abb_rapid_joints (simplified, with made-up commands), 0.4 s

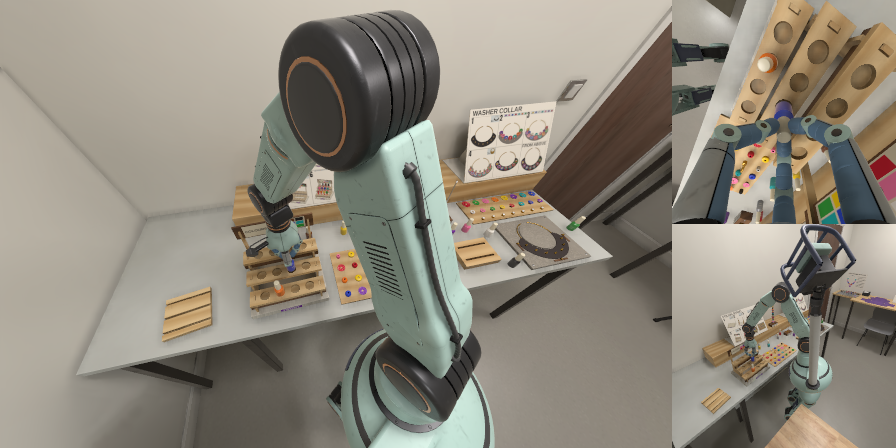R joints -1 17 121 0 35 30, 401 7 977, 1 0 -100, 88 -48 1, 12, tips 0 -14 145, 12 7 145, -11 7 145. Torso joints 307. Base. Head -43 49. Camera 27 157 1557, 48 -45 -75, -68 -73 0
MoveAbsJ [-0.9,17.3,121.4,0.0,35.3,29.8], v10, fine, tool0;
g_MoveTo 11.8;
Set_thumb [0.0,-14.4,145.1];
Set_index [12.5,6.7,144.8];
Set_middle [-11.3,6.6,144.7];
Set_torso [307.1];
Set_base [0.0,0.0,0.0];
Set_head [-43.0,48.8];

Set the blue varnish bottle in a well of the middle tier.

MoveAbsJ [-0.9,19.0,121.9,0.0,33.1,29.8], v40, fine, tool0;
g_MoveTo 0.0;
Set_thumb [0.0,-8.2,142.3];
Set_index [4.4,1.9,140.7];
Set_middle [-3.6,2.2,140.7];
Set_base [0.0,-0.1,0.0];
Set_head [-42.9,48.8];
